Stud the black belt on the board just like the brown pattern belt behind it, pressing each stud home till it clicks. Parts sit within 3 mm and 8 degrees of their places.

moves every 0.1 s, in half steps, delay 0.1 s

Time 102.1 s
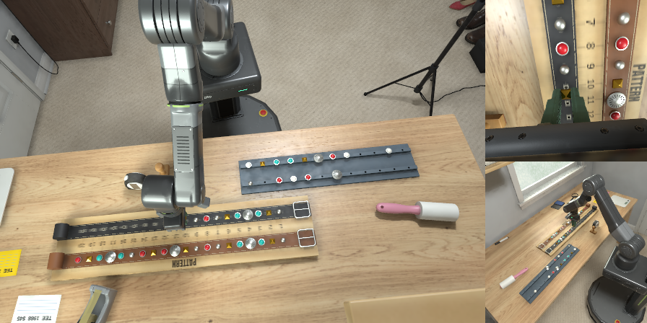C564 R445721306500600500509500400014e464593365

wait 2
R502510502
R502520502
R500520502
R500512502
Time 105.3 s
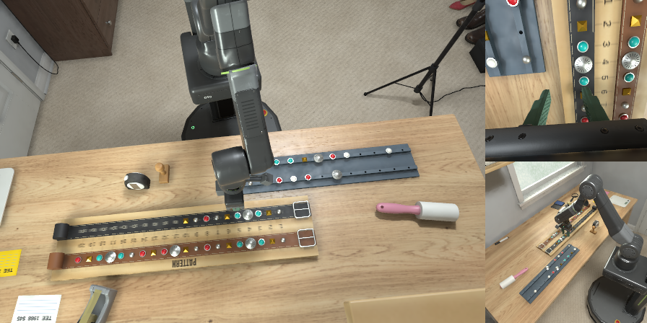C564 R489714319499600500509500400046e490583378

R601498532
R601498532
R601498532
R601498532
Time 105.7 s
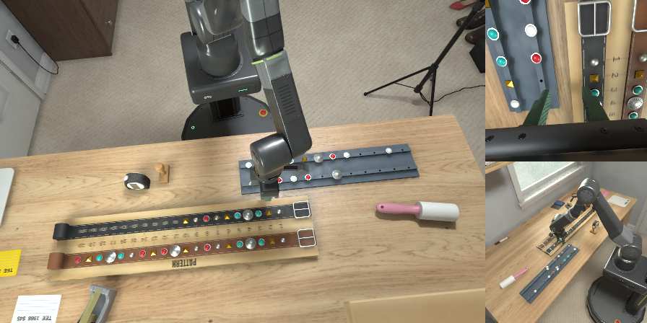C564 R511713326499600500509500400046e502582384

R601500532
R601500532
R601498532
R602500534
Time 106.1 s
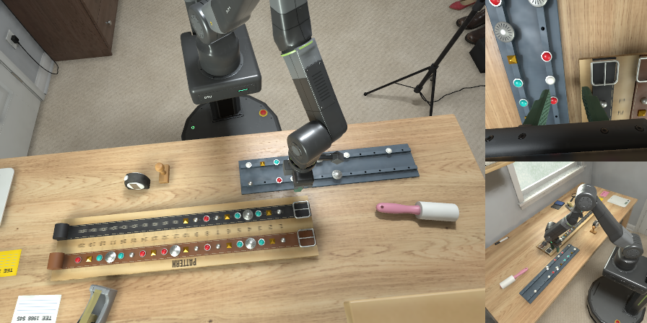C564 R533714333499600500509500400046e514584389

R601504532
R599514531
R591524530
R565536523
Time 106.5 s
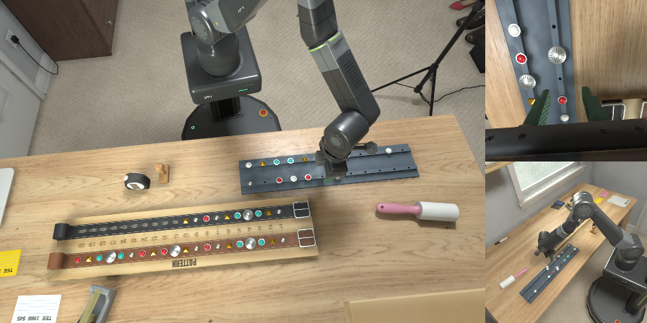C564 R555716340499600500509500400046e525589393

R537540514
R515528505
hold
hold
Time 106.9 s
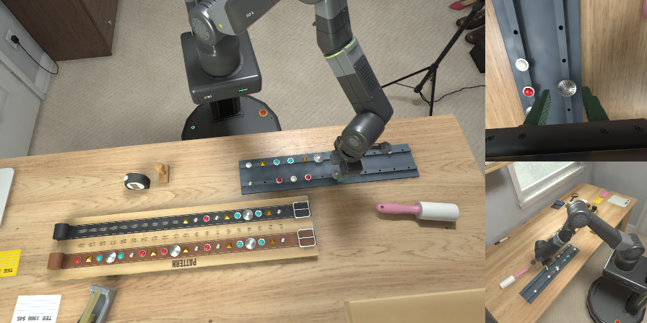C564 R563723342500600500509500400046e530593393

hold
hold
hold
R496498501
R494498501
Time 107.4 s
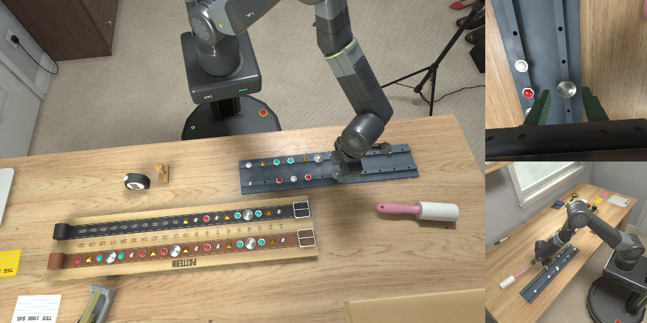C564 R563723342500600500509500400046e530593392

hold
hold
hold
R498512500
R498524500
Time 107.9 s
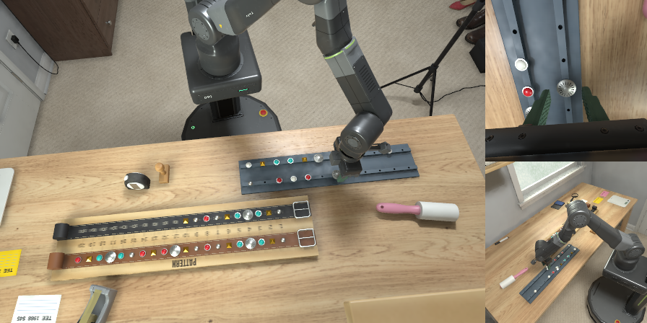C564 R562724342500600500509500400046e530594392

R498524500
R498514502
R498506502
hold
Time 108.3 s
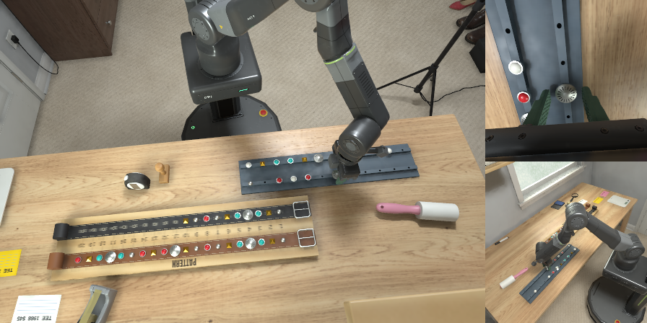C564 R562728342500600500509500400046e532596391

hold
R498498500500500500460
R498498500500500500460
R498498500500500500460
R498498502500500500466
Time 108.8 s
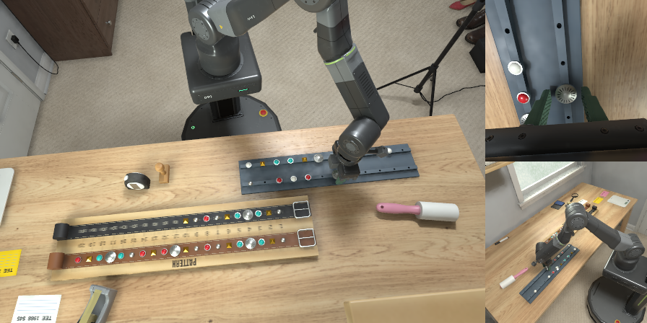C564 R562728342500600500509500400031e532596391

hold
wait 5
R498484500
R494466499
R479446496
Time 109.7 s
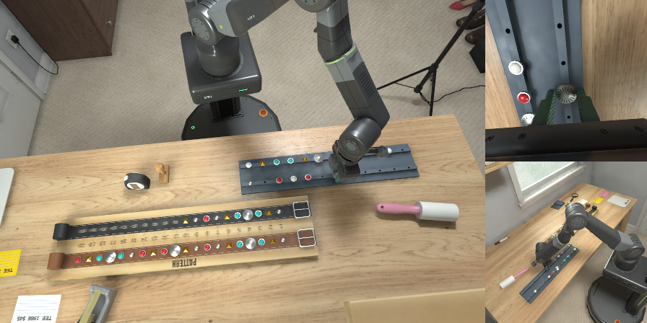C564 R562726342500600500509500400031e531594392

R460438491
R430448482
R404468473
R391484469
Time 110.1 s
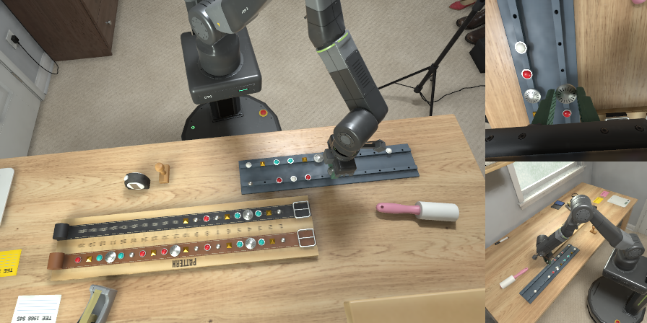C564 R551715339500600500509500400031e520586392

R389492469500500500500
R389496471
R389498471
R389498469
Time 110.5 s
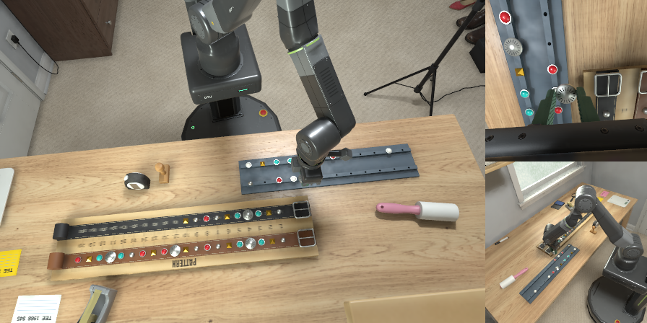C564 R528714332500600500509500400031e508583386

R391498469
R391498469
R389500471
R389500471
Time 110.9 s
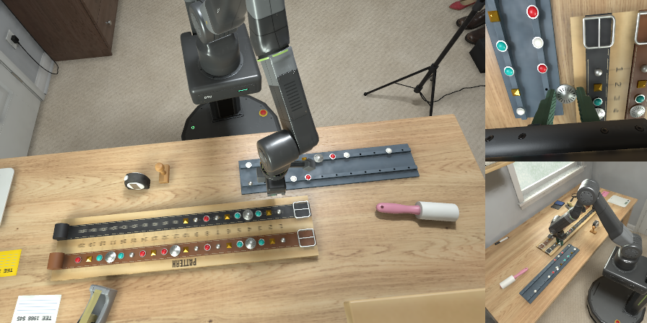C564 R504713325501600500509500400031e495582381

R391498469
R391498469
R391498471
R391498469
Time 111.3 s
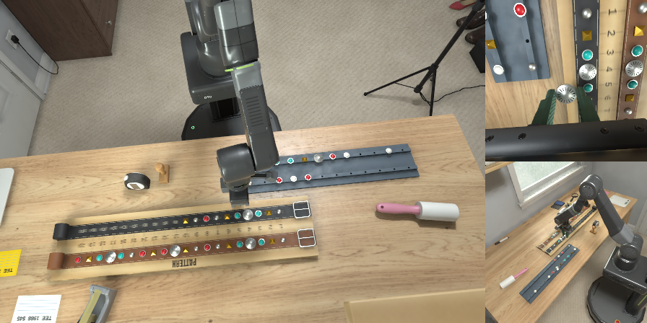C564 R481714318500600500509500400031e482583376

R391498469
R391500469
R391502471
R391508471
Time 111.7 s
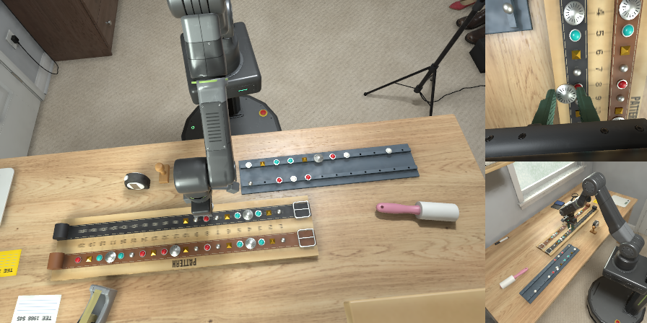C564 R457714311501600500509500400031e469586371

R397516472
R423528479
R451536489
R479524496
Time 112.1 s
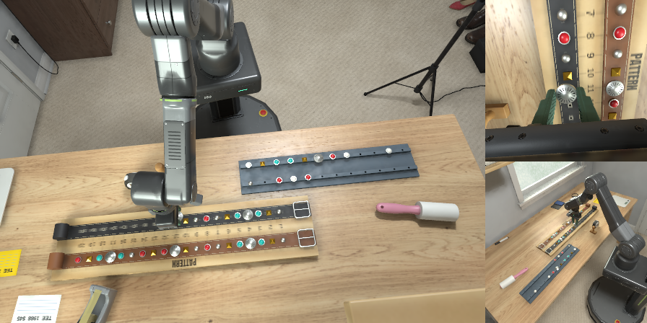C564 R438718305501600500509500400031e460593365

R494506499
hold
hold
hold
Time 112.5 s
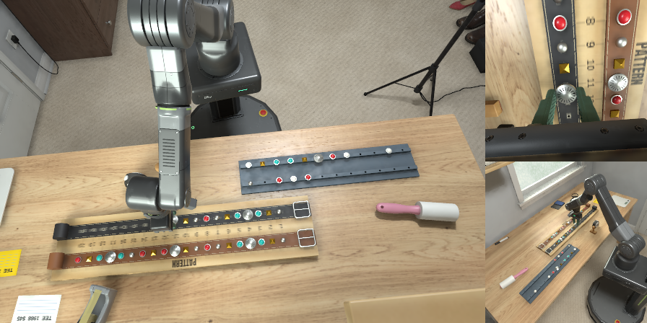C564 R436721305500600500509500400031e459594364

hold
R504498501
R507498503
hold
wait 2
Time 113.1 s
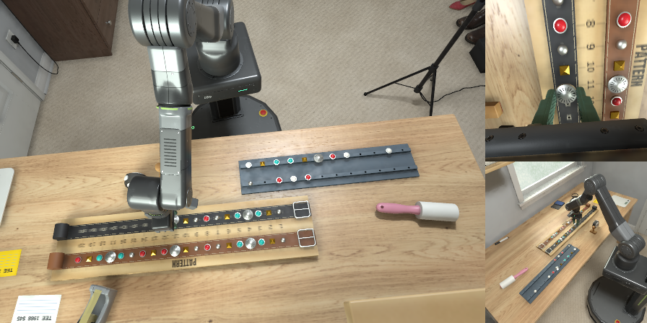C564 R437721305500600500509500400031e460594364

R500510502
R500522502
R500520500
R500512500
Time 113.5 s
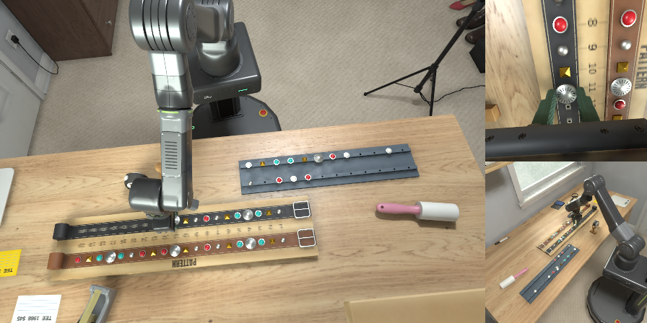C564 R437724305500600500509500400031e459596362

R500508502
R501508504
R500508502
R502506502
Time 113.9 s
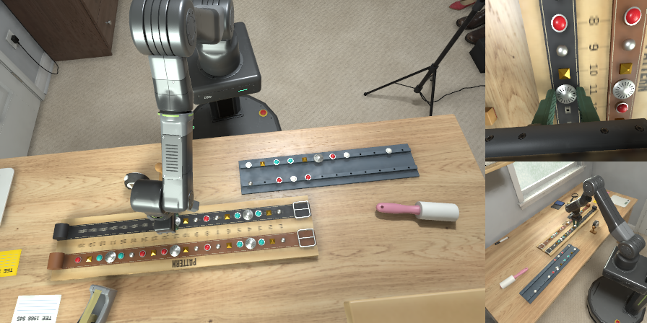C564 R437726305500600500509500400031e459597361

R502504502
hold
hold
R502500502500500500515
R502498502500500500511
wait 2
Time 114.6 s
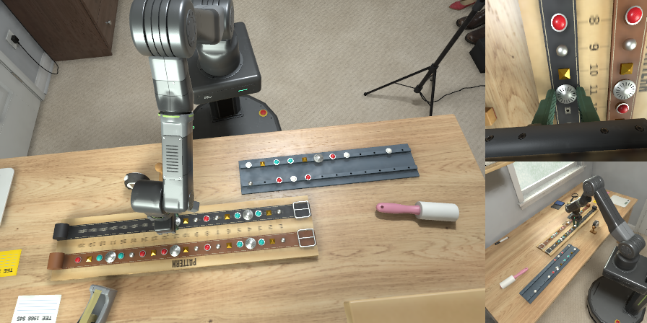C564 R437726305500600500509500400036e459597361

hold
R500496502
R500482502
R503466504500500500492
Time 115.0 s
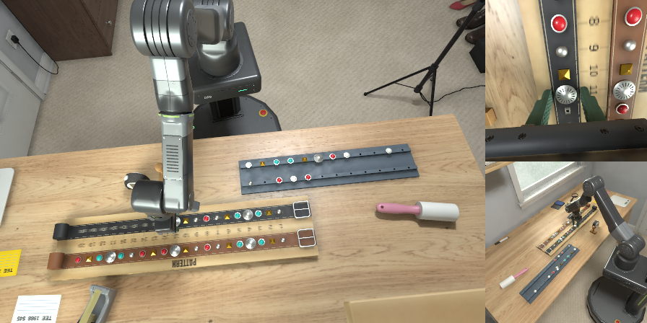C564 R437725305500600500509500400042e459597362

R520452511
R542448519
R569456530
R588472539
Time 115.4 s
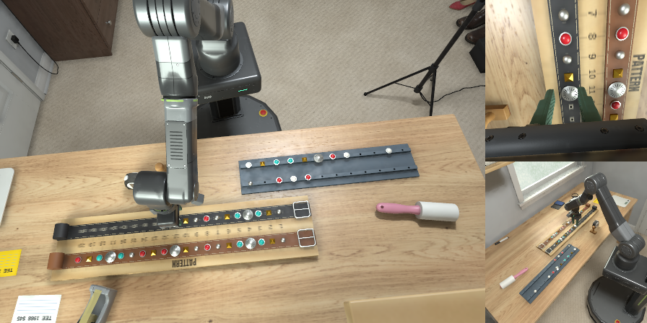C564 R445715308500600500509500400034e464589369

R599486543
R599494543
R599498543
R599498543
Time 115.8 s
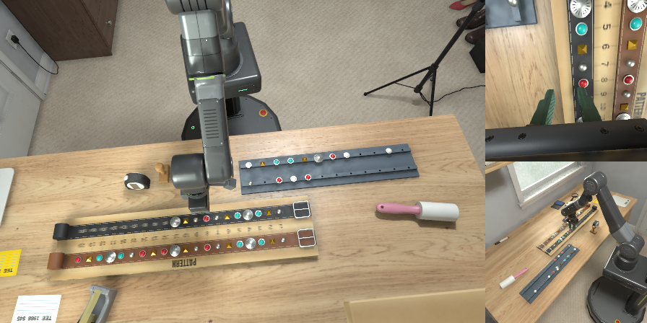C564 R466714317500600500509500400034e476583375

R600498545
R600498545
R599500543500500498500
R599498543
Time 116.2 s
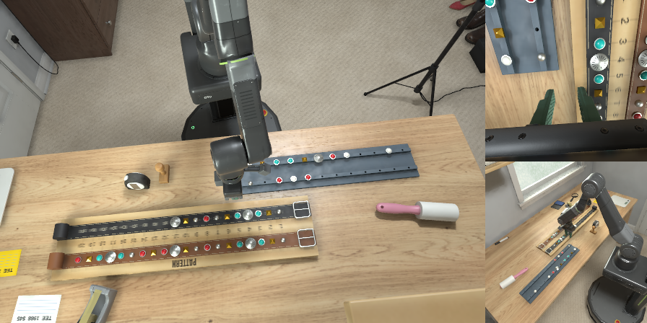C564 R488714327500600500509500400034e488580381

R597498543
R597500543
R599500543
R599498543
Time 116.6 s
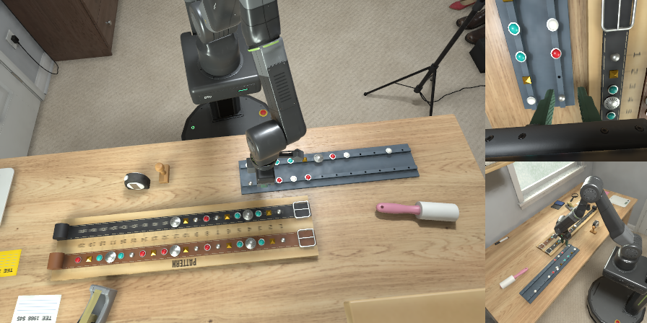C564 R509714336500600500509500400034e500579387

R597498543
R597498543
R597498543
R597500543
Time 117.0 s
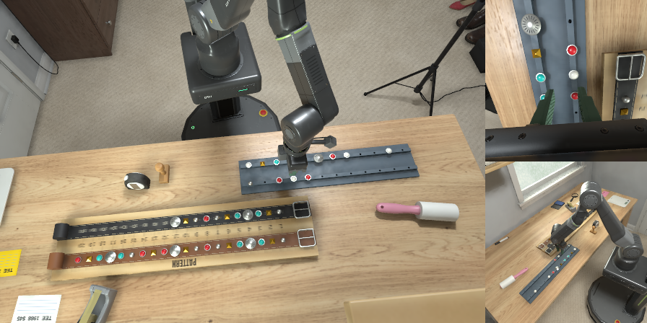C564 R530713345500600500509500400034e511579394

R597500543
R597504541
R595514542
R588524539
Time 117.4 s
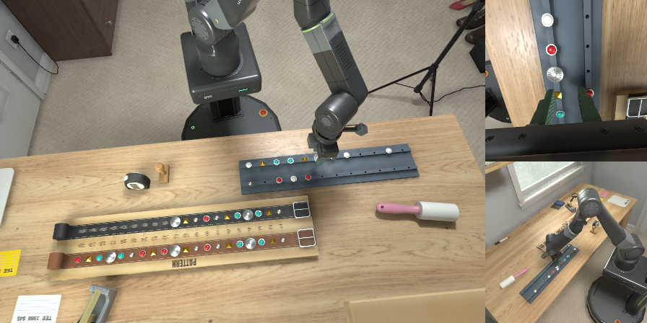C564 R551715354500600500509500400034e522582400

R564536529
R536540518
R514526508
R503508504
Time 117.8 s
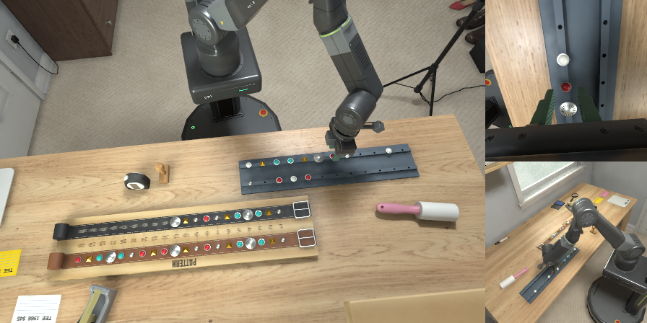C564 R561723358500600500509500400034e530588401

hold
hold
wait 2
R496498501
hold
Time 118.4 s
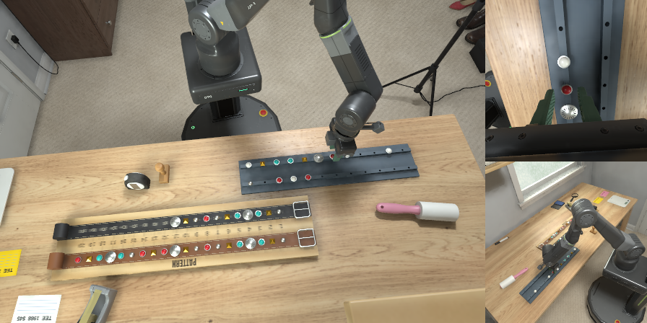C564 R561723358500600500509500400034e530588401

R496498501
hold
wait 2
R498512500
R498524500
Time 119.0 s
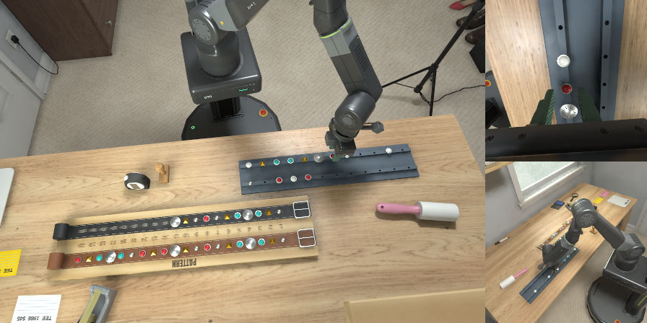C564 R561723358500600500509500400034e531588400

R498526500
R498516500
R498506502
hold
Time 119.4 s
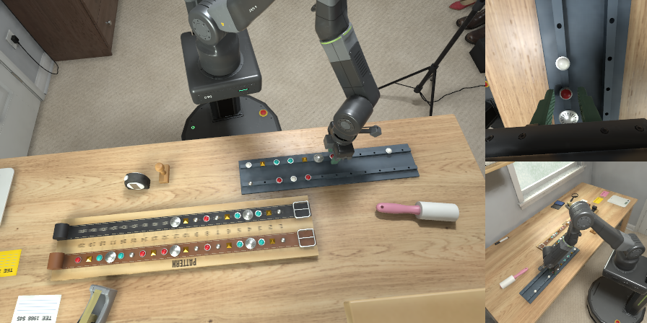C564 R561727358500600500509500400034e533591399

hold
R498498500500500500467
hold
hold
hold
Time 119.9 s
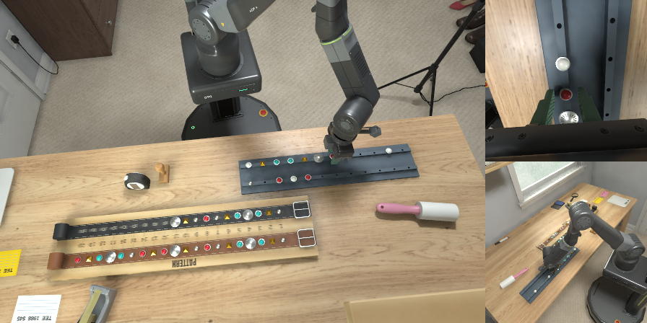C564 R561728358500600500509500400030e533591399

hold
hold
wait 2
R498482502
R494466501
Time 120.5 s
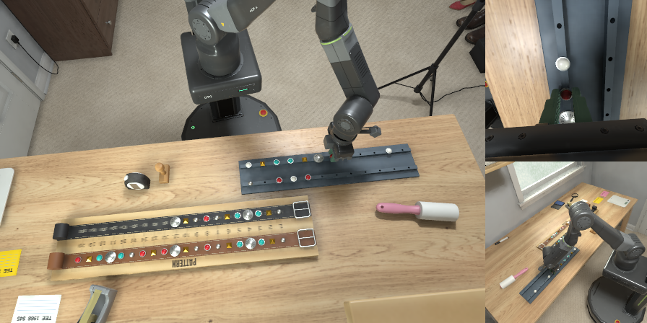C564 R561726358500600500509500400018e532590399

R479448494
R459440485
R432448474
R408466464
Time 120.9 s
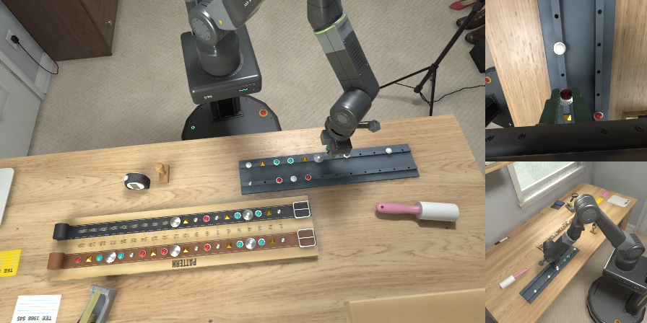C564 R553715355500600500509500400018e523582401

R395484460
R393494460
R395498458
R393498458
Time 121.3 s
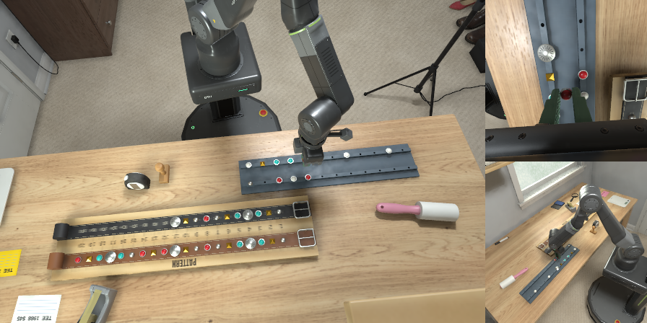C564 R531714346501600500509500400018e511579394

R393498458
R393498460
R393498460
R393498460
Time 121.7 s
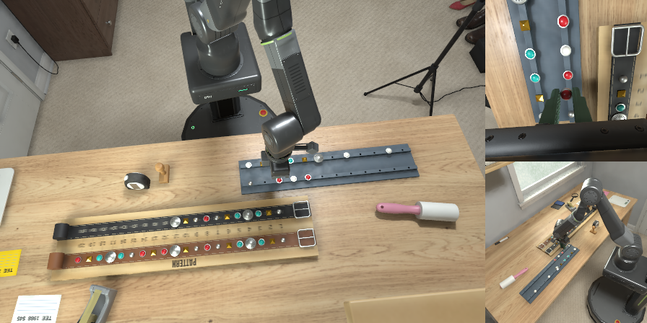C564 R508714336501600500509500400018e499578388

R395498458
R395500458
R395500460
R395498460
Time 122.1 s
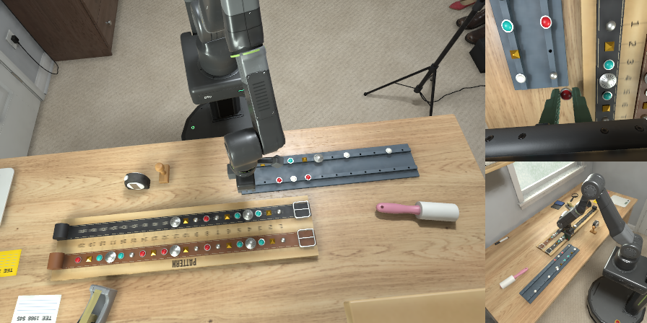C564 R485714327501600500509500400018e487579381

R395498460
R395498458
R395500458
R395500460
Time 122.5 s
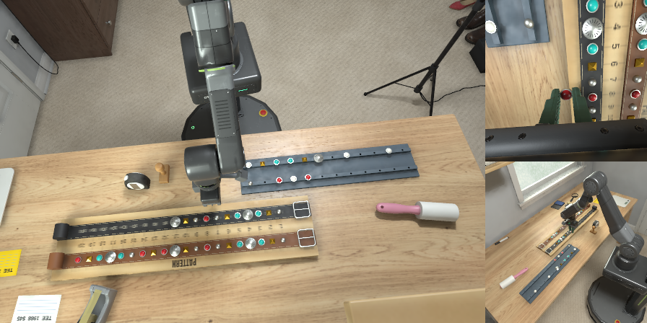C564 R463714318501600500509500400018e474583375

R395500460
R395500460
R395506460
R402516463
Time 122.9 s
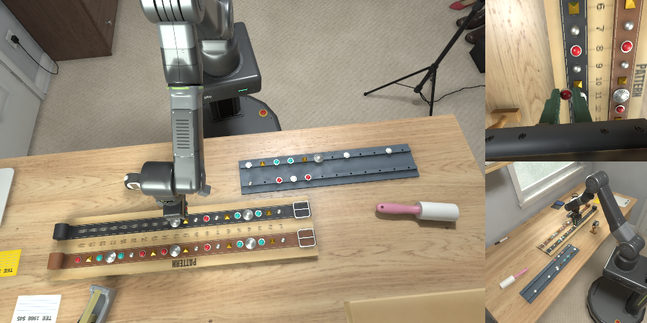C564 R440714309501600500509500400018e461588369

R426530471
R454536482
R481524493
hold
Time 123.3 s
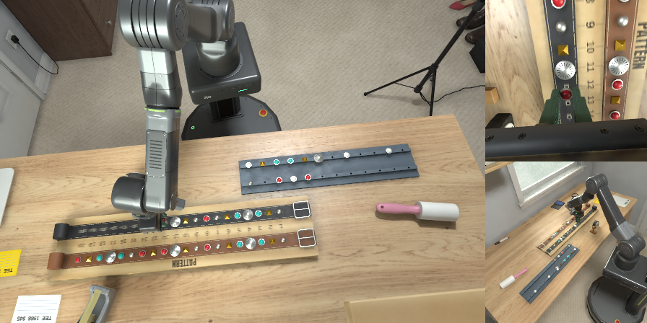C564 R428721304501600500509500400018e455596363

hold
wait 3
R502498502
R504498501
hold
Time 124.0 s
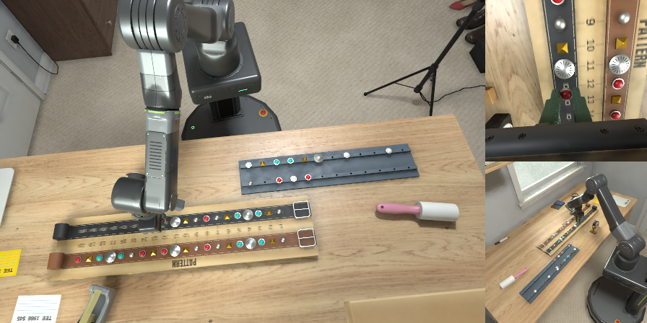C564 R429721304500600500509500400018e455596363

hold
hold
R501510504
R501522504
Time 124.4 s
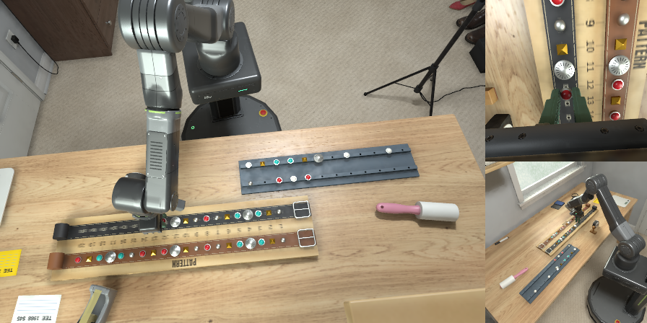C564 R429721304500600500509500400018e455596363

R500522502
R502512502
R502506502
R500506502
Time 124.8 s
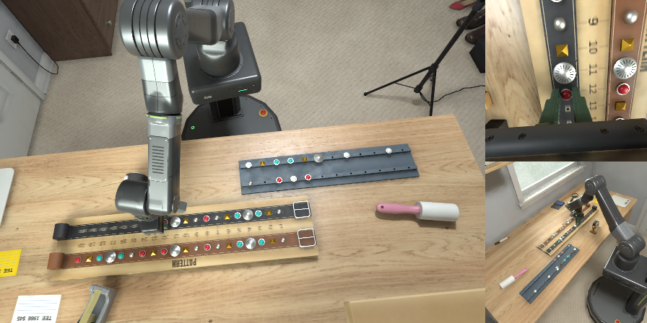C564 R429725304500600500509500400018e455598362

R500508502
R500508502
hold
hold
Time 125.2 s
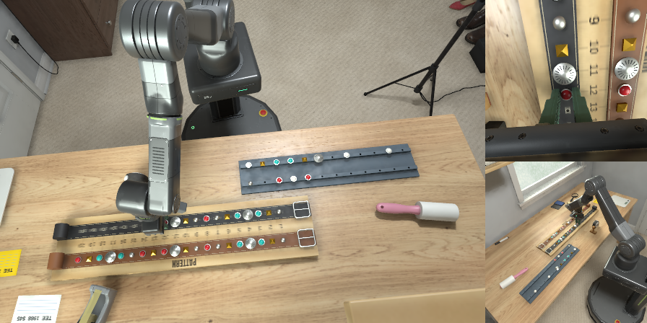C564 R429726304500600500509500400018e454599361

R502502502500500500515
R502500502
R502498502
hold
hold
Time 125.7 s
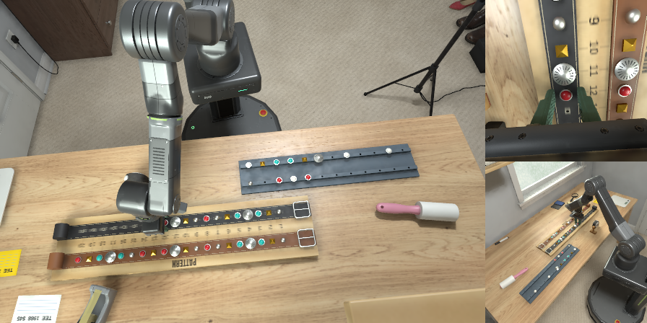C564 R429726304500600500509500400033e454599361

R500496502
R500482502
R505466503
R520452511
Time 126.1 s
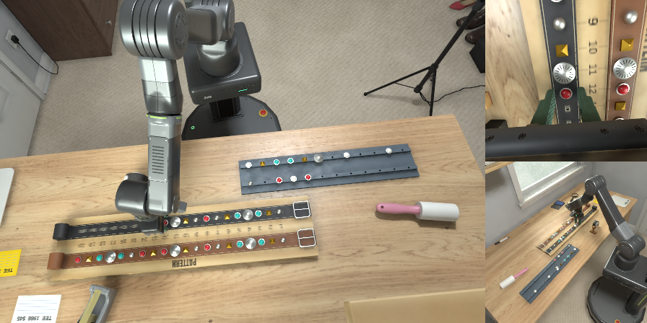C564 R429723304500600500509500400033e455597363

R540448521
R565456531
R584472540
R596486546
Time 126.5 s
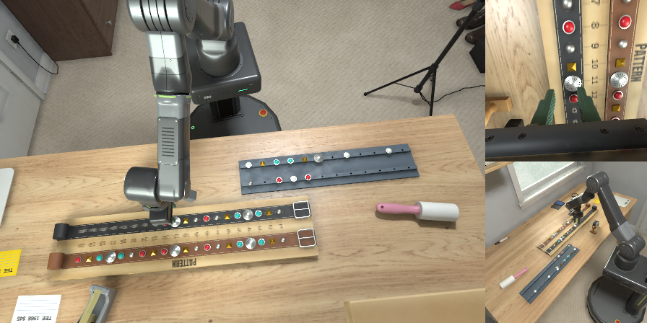C564 R442714310500600500509500400033e462587370

R596494548
R596498548
R596498546
R596498546
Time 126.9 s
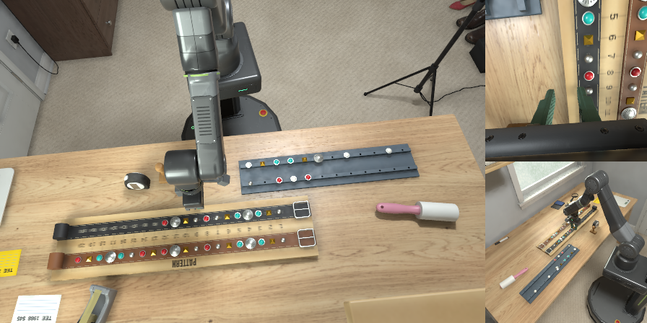C564 R462714320500600500509500400033e474582376

R596498546
R596500548
R596498548
R596498546
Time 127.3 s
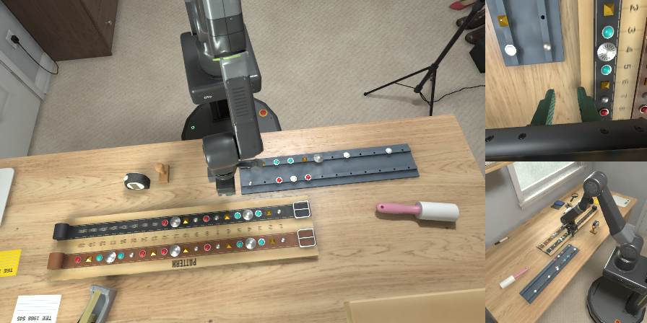C564 R483714330500600500509500400033e486578382

R596498546
R596500546
R594500546
R594498546
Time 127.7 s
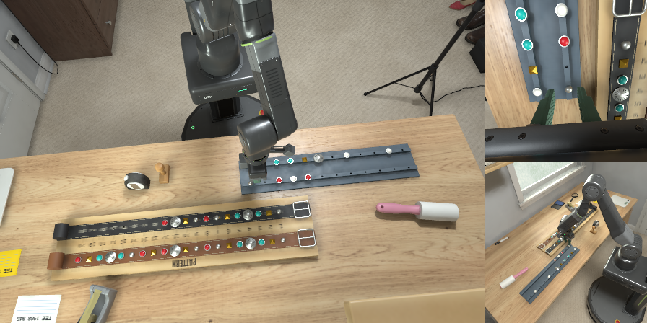C564 R504714339500600500509500400033e497577389

R594498546
R596500546
R594504546
R591514544
